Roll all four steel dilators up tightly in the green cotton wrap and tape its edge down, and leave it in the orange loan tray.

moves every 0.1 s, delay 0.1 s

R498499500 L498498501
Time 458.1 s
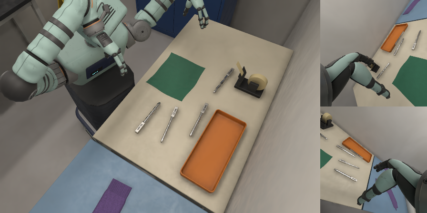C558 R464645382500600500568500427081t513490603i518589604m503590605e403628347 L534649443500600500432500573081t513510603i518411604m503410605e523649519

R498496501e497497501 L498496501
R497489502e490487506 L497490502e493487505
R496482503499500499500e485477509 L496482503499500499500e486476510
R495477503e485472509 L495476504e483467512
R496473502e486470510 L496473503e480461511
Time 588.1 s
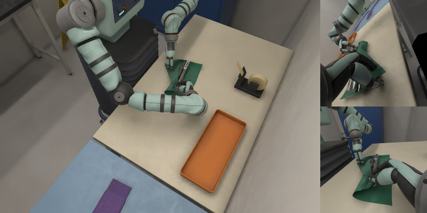C558 R520712408435562544556500583000t514543603i518548605m504534602e465680376 L512718449501600500494500600035t513485604i518437605m503437605e544679538

Lt501496499i500503500m500503500
L499501500t500495500i500505500m500505500
L500501499
L500501499t500497500i500505500m500505500
L499501499t500497500i500505500m500505500
L499501499t500496500
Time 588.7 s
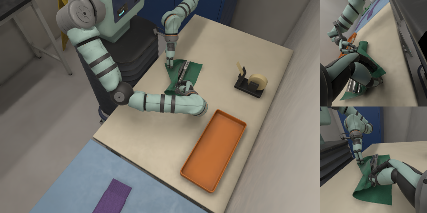C558 R520712408435562544556500583000t514543603i518548605m504534602e465680376 L512718448500600500494500600026t513480604i518442605m503442605e544679538

L500501499i500504500m500504500
L500501499t500496500i500504500m500504500
L500501499t500496500i500504500m500504500
L500501499t500496500i500504500m500504500
L500501498t500496500i500504500m500504500
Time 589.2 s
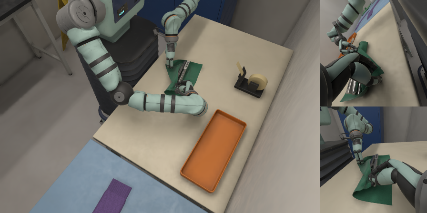C558 R520712408435562544556500583000t514543603i518548605m504534602e465680376 L512718447500600500494500600016t513476604i518448605m503448605e544679536

Lt500495500i500504500m500504500
L500501498t500494500i500504500m500505500
L499501498t500494500i500504500m500505500
L499502498t500493499i500504500m500505500
Lt500492499i500504500m500505500
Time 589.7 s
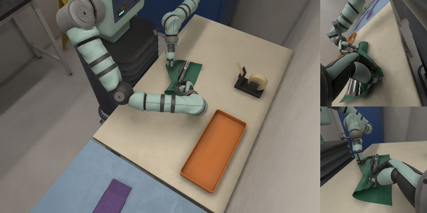C558 R520712408435562544556500583000t514543603i518548605m504534602e465680376 L512718446500600501494499600006t513473605i518454605m503455605e544680535

L500501499499500501500t500492499i500505500m500505500
L504496500499501503500i500505500m500505500
L508490502500503505500t500493500i500505499m500504500
L509486503500505507500t500493499i500506498
L509485502500505507500t500494499i499504499
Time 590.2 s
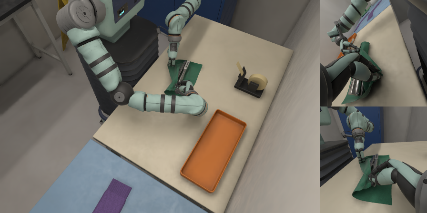C558 R520712408435562544556500583000t514543603i518548605m504534602e465680376 L514716446495600500497499600000t512469606i518457606m503460606e547676536

L508487501500505507500t502479492i498514494m501508496
L506489500500505507500t505464481i496524487m502513492
L506490500501505507500t508455470i495531480m502516489
L506490500501505507500t508456470
L507491501501505507500
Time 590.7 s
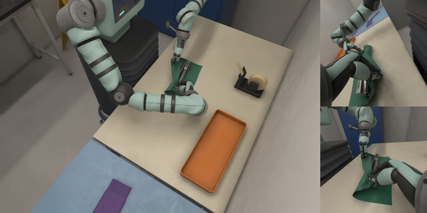C558 R520712408435562544556500583000t514543603i518548605m504534602e465680376 L518710447481598502507499600000t512467606i518458606m503462606e553666538

L508491501500505507500m502515490
L508493501501504507500
L508494500501504507500
L505496500
L501498500t508457471
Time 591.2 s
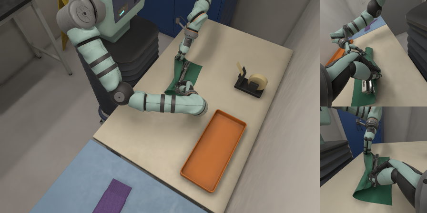C558 R520712408435562544556500583000t514543603i518548605m504534602e465680376 L523706447469595505515500599000t511466605i519458605m503462606e557659538

hold
L499499500500500500500
hold
hold
hold
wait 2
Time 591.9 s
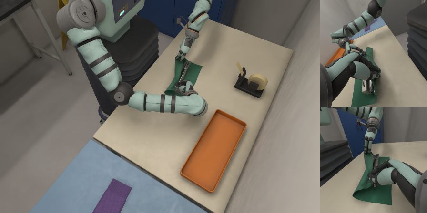C558 R520712408435562544556500583000t514543603i518548605m504534602e465680376 L523706447469595505516500599000t511466605i519459605m503461606e557659538

hold
hold
hold
hold
hold
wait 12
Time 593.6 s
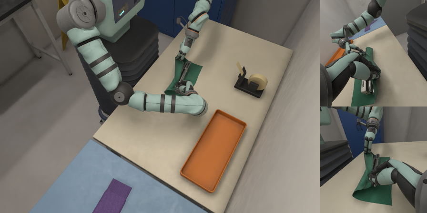C558 R520712408435562544556500583000t514543603i518548605m504534602e465680376 L523706447469595505516500599000t511466605i519459605m503462606e557659538

hold
hold
hold
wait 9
L502498500501501503500
L505497500501503505500
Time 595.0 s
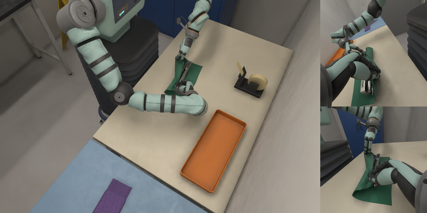C558 R520712408435562544556500583000t514543603i518548605m504534602e465680376 L523706447469595505516500599000t511466605i519459605m503462606e557659538

L506497499501503506500
L507497499502503507500
L507498499502503507500
L507498498501503507500i494528481
L507499498501504507500
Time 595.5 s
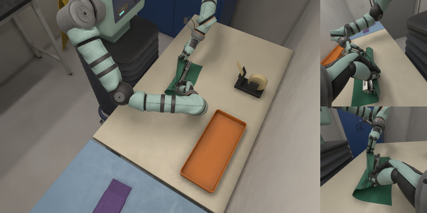C558 R520712408435562544556500583000t514543603i518548605m504534602e465680376 L526706447458590510521499598000t510466605i519460605m503461606e558657537

L507499498502504507500
L507500498502503506500
L507500498502503506500
L507500499502503507500
L506501498502503507500
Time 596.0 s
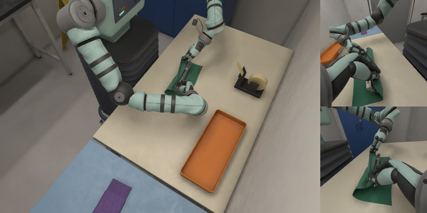C558 R520712408435562544556500583000t514543603i518548605m504534602e465680376 L531706446447584515528499596000t510465605i519460605m503461606e558659532

L506503498502502507500
L506503498503501507500
L506503498503500507500
L505504498502500507500
L504504499502500506500
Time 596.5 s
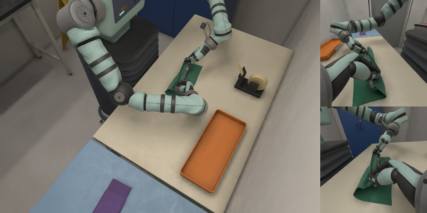C558 R520712408435562544556500583000t514543603i518548605m504534602e464680376 L534707445437574521531500595000t510465605i519460605m503460606e558661527

L504504499502500505500
L503503500501500503500
hold
hold
hold
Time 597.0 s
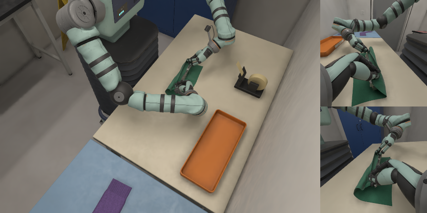C558 R519712408435562544556500583000t514543603i518548605m504533601e465680376 L536708444431569522531500595000t510466605i519461605m503460606e557663524

hold
hold
hold
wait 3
Rm500498499
hold
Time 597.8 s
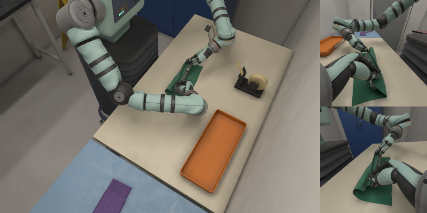C558 R519712408435562544556500583000t514543603i518549605m504528599e465680376 L536709444431569522531500595000t509465605i518461604m503460606e557663524

hold
hold
hold
hold
hold
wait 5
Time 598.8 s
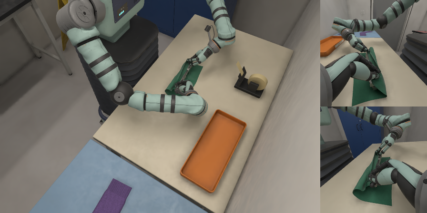C558 R520712408435562544556500583000t514543603i518549605m504528599e465680376 L536709444431569522531500595000t509465605i518461604m503460607e557663524

hold
hold
hold
hold
hold
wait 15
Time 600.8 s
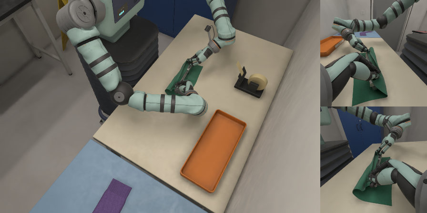C558 R520712408435562544556500583000t514543602i518549605m504528599e465680376 L536709444431569522531500595000t509465604i518462604m503459607e557663524

hold
hold
hold
hold
hold
hold
hold
hold
hold
hold
hold
hold
hold
hold
Li495525482
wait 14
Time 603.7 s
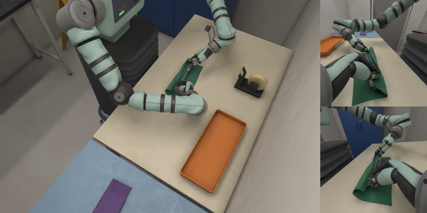C558 R520712408435562544556500583000t514543602i518549605m504528599e465680376 L536709444431569522531500595000t509465604i518463604m503459607e557663524

hold
hold
hold
hold
hold
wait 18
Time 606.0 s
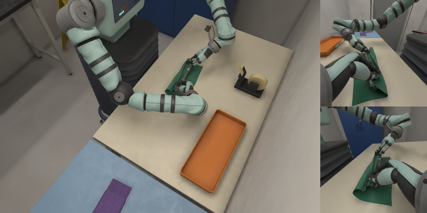C558 R520712408435562544556500583000t514543602i518549605m504528599e465680376 L536709444431569522531500595000t508465604i518463604m503459607e557663524

hold
hold
hold
hold
hold
hold
hold
Ri498472484
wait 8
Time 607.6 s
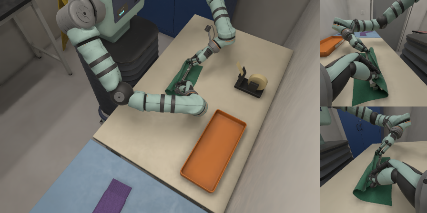C558 R520712408435562544556500583000t514544602i518549605m504527598e465680376 L536709444431569522531500595000t508465604i518463604m503459607e557663524

hold
hold
hold
hold
hold
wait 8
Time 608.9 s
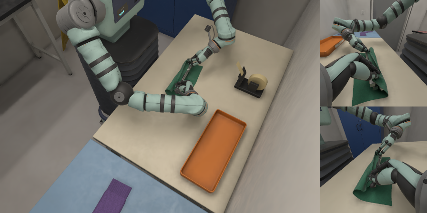C558 R520712408435562544556500583000t514544602i518549605m504527598e465680376 L536709444431569522531500595000t508465604i518463604m503459607e557663524

hold
hold
hold
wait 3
Lt509465479i496520487m502516490
hold
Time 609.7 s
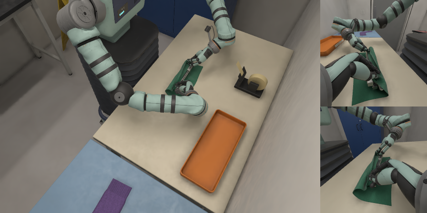C558 R520712408435562544556500583000t514544602i518549605m504527598e464680376 L536709444431569522531500595000t508464604i518463604m503458607e557663524

hold
hold
Lt509467482i496519489m502516491
Lt508474487i497514492m502513492
Lt507478491i498512494m501511494
hold
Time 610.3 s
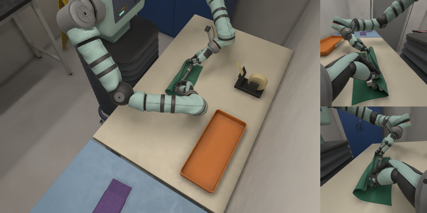C558 R520712408435562544556500583000t514544602i518549605m504527598e464680376 L536709444431569522531500595000t508465604i518463604m502458608e557663524

Lt507477490m502512493
Lt507478491m499512493
hold
Lt509478491
Lt510474488i498512493m504514492
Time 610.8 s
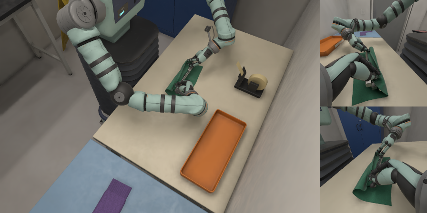C558 R520712408435562544556500583000t514544602i518549605m504527598e464680376 L536709444431569522531500595000t505465604i517465603m501457608e557663524

Lt511471486i498514492m504515492
Lt511467482i497516489m504516490
Lt512465479i497518488m503518489
Lt511466481i497516489
Lt510474488i498511494m502515492
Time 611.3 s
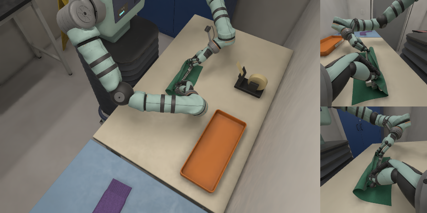C558 R520712408435562544556500583000t514544602i518549605m504527598e465680376 L536709444431569522531500595000t506464604i517467602m503456608e557663524

Lt509480492i499506497m502514493
Li500501499
hold
Lt508480490i499507496m505516491
Lt508477487i498509494m505517490
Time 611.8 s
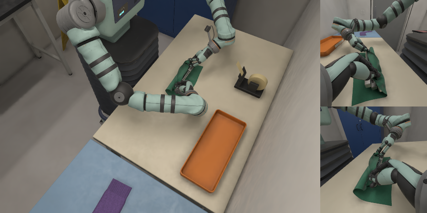C558 R520712408435562544556500583000t514544602i518549605m504527598e464680376 L536709444431569522531500595000t507459602i516470600m500455609e557663524

Lt509474484i498511492m505519489
Lt510471481i498514490m505520488
Lt510470479i498513490
Li498512491m504521487
R499498500 L499498500501500502500t509471480
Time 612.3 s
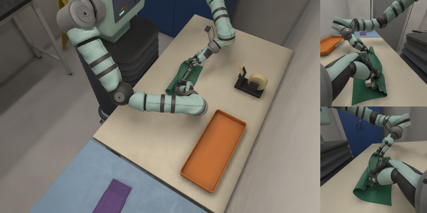C558 R520712408435562544556500583000t514544602i518549605m504527598e464680376 L536709444431569522531500595000t509457602i516472599m502455609e557663524

R499497500501497500500 L499497500502498505500
R500495500501495501500 L499497500503497508500t509473482i498511492m504521488
R500495501500494501500 L500497501503496510500t508479488i499507495m503518490
R501495501501494501500 L500497501503496511500t506486493i499503498m503515492
R501495501501495502500 L500497501503496512500t506488494i500502499e493512497
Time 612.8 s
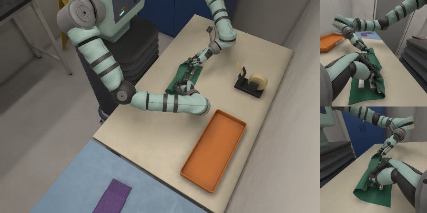C558 R520711407432561541551500586000t514544602i518549605m504527598e467678376 L536708444423560522527500596000t509456601i516471599m502455609e557664524

R502495500501497502500 L501498500503495512500e490517497
R504497499502500502500 L501498500502495512500e489517496
R505498498502504503500 L501498500502496512500i499505497e489515496
R505499498501505503500 L500499501503496512500e490515495
R504499498501505502500 L500500500503496511500
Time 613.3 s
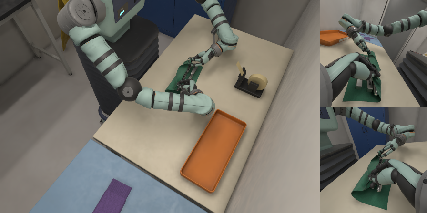C558 R522710407428556541549499587000t514544602i518549605m504527598e472675377 L537707444410539517519501598000t509457601i516469601m501455609e552672522

R504499498501505502500 L500499500502497509500e492510495
R503499498501504501500 L499499501501498507500
hold
R499499501500501500500
hold
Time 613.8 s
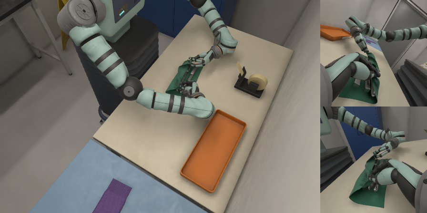C558 R525710406430553547555499583000t514544602i518549605m504527598e473674378 L537707444404525513514500599000t509456601i516470600m501455609e548677522

hold
R496495501498499497500 L498497501499502496500e498502499
R493492503496497494500 L497496501498503491500e497503500
R490490505495497492500e487508497 L496496502498504488500e500500502
R489489506495497492500 L495496503497504487500
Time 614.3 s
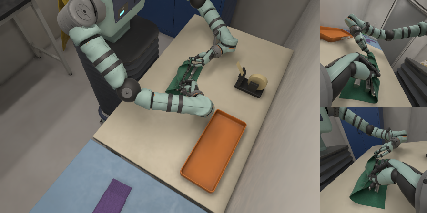C558 R523708407432559543553500584000t514544602i518549605m504527598e469677376 L536706444407533516517500599000t509456601i516470600m501455609e548677523

R489491506494497491500 L495496503497504487500
R489492506494498491500 L495496503497504487500
R489493506495499491500 L495496503497504486500
R488494506495499490500 L494496504497503486500
R487495506494499490500 L493496505496503487500
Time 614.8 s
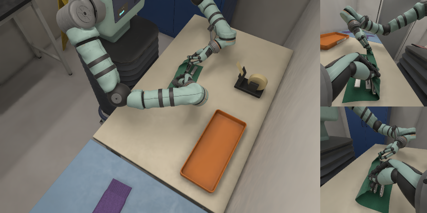C558 R518705409441573534550500586000t513545602i518549605m504527598e461681374 L535706446419554520524500597000t509457601i516470600m501455609e549675526

R487496507494499491500 L492496505496502487500t506485493i499506497
R487497507495499491500 L492497505496501486500t506486493i499505497
R486498507495499491500 L491497505496502486500t506485493i499506496
R486499507495499490500e484513507 L491498505496502487500t507482490i498509494m504517491
R486500507494499490500e484513510 L490498506496501487500t507478487i498511493m504518490
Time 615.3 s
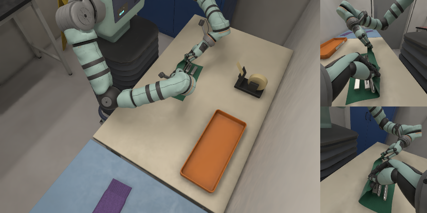C558 R512704413456586525549500587000t513545602i518549606m504527598e452686375 L531706448437575518528500596000t509456601i516469601m501455608e549674532

R486501508494500491500 L489499507496501487500t508475484i498512492m504519489
R486501508495499491500 L489500507496501487500t507478487i498510494m503518490
R486502507495499491500 L489502508496501487500t508475484i498513491m503520488
R487503507495500491500 L488502508495501487500t508472481i497515489m503521488
R488504507496499492500 L488501507495501487500t509469477i497518486m503523486
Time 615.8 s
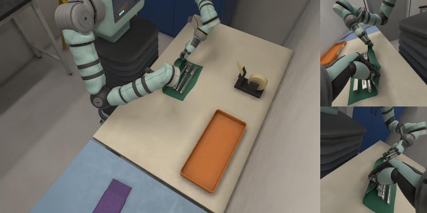C558 R505706416473595515548500588000t513546602i518549606m504527598e441692380 L527707452458590513529499596000t510456601i517469601m503455609e547675539

R489505506497499494500 L489502507496500488500t508472480i497515489m503521487
R490505505497500495500 L490504507497500490500t509470477i497515488m503523486
R490504505497500495500e487509514 L491504507498501491500t509472480i498513490m503521487
R491505505497500495500 L492504506498501492500t507478486i498509493m503519489
R491505504497500495500 L492505506498500493500t506485492i499505497m503516491
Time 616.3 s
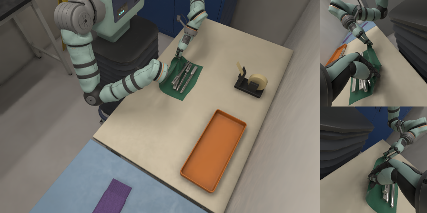C558 R500709419485599509548499588000t513546602i518549606m504527598e433697387 L522709455479597507530500595000t509455601i516471599m502455608e543677545

R490505505497500495500 L492505506498500494500t505489495i500503499m502515493
R490506505497500495500 L491505506497500493500
R490508505497500496500t507528478 L491506506497500493500
R490509505497500496500t507525480i497476486e484507523 L491507506498500493500i499507496m502515492
R490510505497500495500 L491510506498500493500
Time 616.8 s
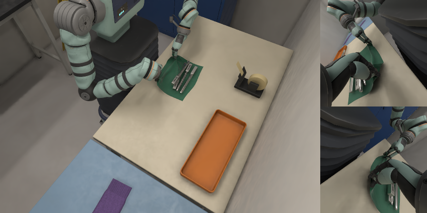C558 R495713421495600503548500588000t511550599i519546604m504528599e424701395 L518713458492600503530500595000t510456601i517468602m503455609e537680550

R491510505498500496500 L491511506498500494500
R494506503499500498500 L494506504
Rt506516487i499487492 L498501501
Rt506515488i499488493
Rt506515488
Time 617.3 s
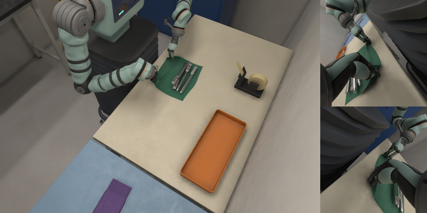C558 R492717423500600500548500588000t512558595i517535599m504529599e417703404 L515717460500600500530500595000t509456601i517468601m501455609e532683553

L499499501
Ri499487492
hold
R499499501
hold
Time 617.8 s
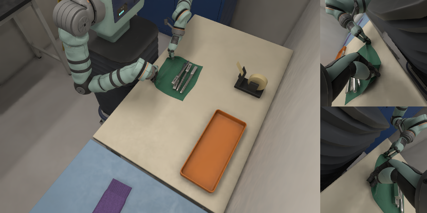C558 R492717423500600500548500588000t511558595i517536600m504529599e417703404 L515717460500600500530500595000t509456601i517468601m501455609e532683553

hold
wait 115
R499499499t506515488i499488492 L499499501i499505497m503514493
R498499498t504501499i500499499m499508503 L500499502t505496498i500498500m502507494
R498499498t501471510i502521506m499531508 L500499503t504511502i502485504m502496497
R498498498t499452510i502535506m498543506 L500499503t503522503i501477504m502488497
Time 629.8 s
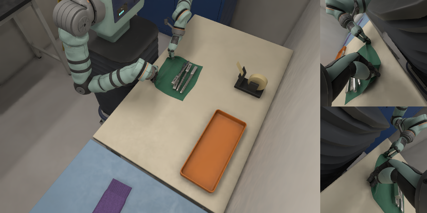C558 R492717422500600500548500588000t512558595i517536600m504530600e417703404 L515717460500600500530500595000t509456601i517468601m501455608e532683553

R497498497t499447509i500535504m498538505 L500498503t503526504i502476504m502486498e496501504
R497498497t499450509m500529504 L500497504t504528504m502489498e497500504
R497497498t502475500i498513499m501513499 L500497504t502512501i500490501m501495499
R498496498 L500496503t500503500m500500499
R498493497 L500493502t500498500m499502500
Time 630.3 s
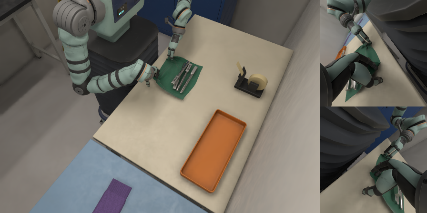C558 R490717421500600500548500588056t512506605i518574606m503573606e416703402 L516717462500600500530500595027t513482604i518443605m504441605e531682556

R498489497t500498500i500501500 L501490502500499499500
R500482495500504499500e504498489 L503482497500495499500
R502477492500510500500e505497489 L505476491500490500500t500499500
R505481485500519500500e502498495 L509482483500481500500
R507488479500526500500e498501505 L513491476500474500500
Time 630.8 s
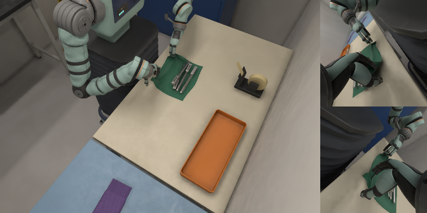C558 R491710418500600500554500584060t513503604i518576605m503576605e418701397 L518710461500600500523500597024t513480604i518443605m503442605e534681553

R508492477500528500500e498504511 L514496473500471500500
R509494476500529500500e500504513 L515496472500469499500
R509494476500530500500e502504514 L515497472499469499500
R508494476499530500500e504504514 L515497472499470499500
R508495476499529500500e506503511 L515497472500470499500
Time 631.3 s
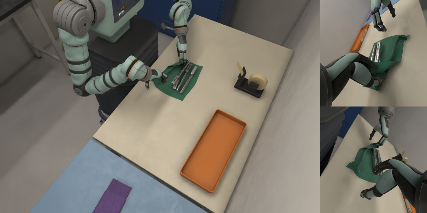C558 R496705405500600501589500545060t513503604i518576605m503576605e418703402 L526707447500600500469500595024t513479604i518443605m503442605e530691536

R508495477500528499500e503500499 L515497472500469499500
R507495480499525499500e503500495 L515496472500469499500
R506495485499520500500e506501501 L515497473500470499500e482505455
R503497492500511500500 L512498477500474499500e491498463
L510497482500480499500
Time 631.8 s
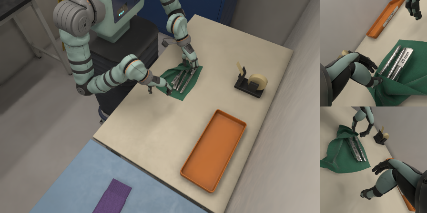C558 R501703394500600501600500498060t513503604i518576605m503576605e421703403 L535706431499600501422499563024t513479604i518443605m503443605e521697511

L505498491500489499500
hold
hold
hold
R500498501
